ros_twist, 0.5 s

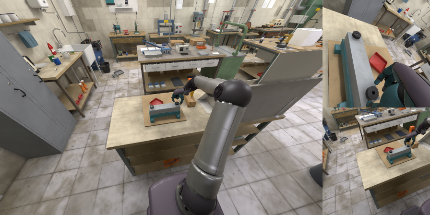R 622 -104 159, -1 0 -100, 67 74 -1, 24, tips 15 19 124, 15 74 125, 7 43 72, -10 40 63, -21 39 56. Base. Camera 23 137 708, 71 -14 -69, -19 -98 0

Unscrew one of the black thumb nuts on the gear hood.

twist: {linear: {x: -0.001, y: -0.002, z: 0.002}, angular: {x: -0.01, y: 0.00, z: -1.56}}
gripper: {position: 0.024}
thumb: {thumb_x: 0.000, thumb_y: 0.000, thumb_z: 0.000}
index: {index_x: 0.000, index_y: 0.000, index_z: 0.000}
middle: {middle_x: 0.000, middle_y: 0.000, middle_z: 0.000}
ring: {ring_x: 0.001, ring_y: -0.002, ring_z: 0.004}
little: {little_x: 0.000, little_y: 0.000, little_z: 0.002}
cmd_vel: {linear: {x: 0.000, y: 0.000}, angular: {z: 0.000}}
